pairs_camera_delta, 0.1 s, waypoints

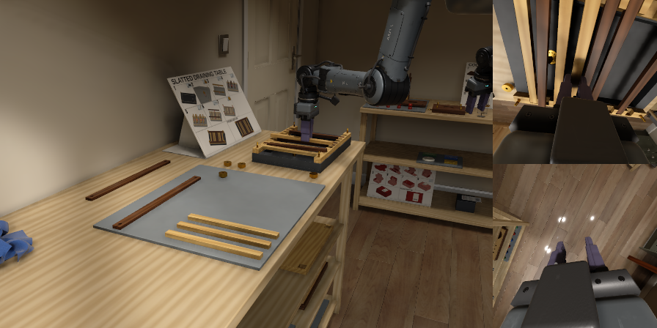R 855 -209 1621, 9 77 63, 96 -23 15, 40. L 206 -91 1488, 0 95 33, 46 -29 84, 16. Base. Camera 469, 0 -95 -32

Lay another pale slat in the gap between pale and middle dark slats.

R: position x=+0 y=+0 z=+0 | L: position x=-2 y=+2 z=-1 grip=-4 | base forward=+0 left=+0 turn_left=+0.0
